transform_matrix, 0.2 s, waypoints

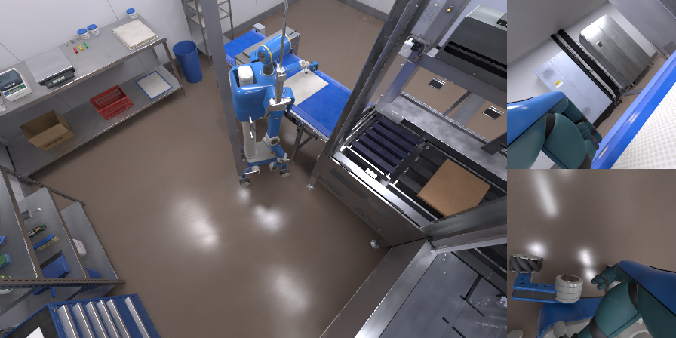R 128 -222 428, 21 71 -68, -61 -45 -65, 96, tips 15 -12 123, 21 106 124, 4 106 125. L 722 517 835, 54 8 -84, -83 -12 -54, 0, tips 21 -44 80, 17 -48 124, 6 -43 74. Base. Camera -305 -1239 2336, 8 46 -89, 97 -22 -3
right matrix: 0.763 -0.613 0.206 0.128 -0.549 -0.445 0.708 -0.222 -0.342 -0.653 -0.676 0.428; gripper: 0.096; thumb: 0.015 -0.012 0.123; index: 0.021 0.106 0.124; middle: 0.004 0.106 0.125
left matrix: 0.143 -0.831 0.537 0.722 -0.990 -0.120 0.077 0.517 0.000 -0.543 -0.840 0.835; gripper: 0.000; thumb: 0.021 -0.044 0.080; index: 0.017 -0.048 0.124; middle: 0.006 -0.043 0.074
base: 0.000 0.000 0.000

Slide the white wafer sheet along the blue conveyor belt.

right matrix: 0.763 -0.614 0.205 0.127 -0.549 -0.445 0.708 -0.222 -0.343 -0.653 -0.676 0.428
left matrix: 0.143 -0.832 0.536 0.721 -0.990 -0.121 0.078 0.518 0.000 -0.542 -0.840 0.812; thumb: 0.022 -0.044 0.080; index: 0.017 -0.047 0.125; middle: 0.006 -0.044 0.074
